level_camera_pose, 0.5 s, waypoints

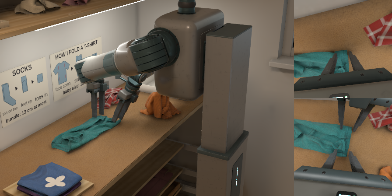R -149 862 1879, -40 91 8, 48 13 87, 49. L -251 866 1944, -2 99 -14, 49 14 86, 49. Base. Camera 892, 0 37 93, 100 1 0
R463715720460591508548513587049 L437717736498599486549514586049 B500500500

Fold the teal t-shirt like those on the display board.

R462718720 L437720735
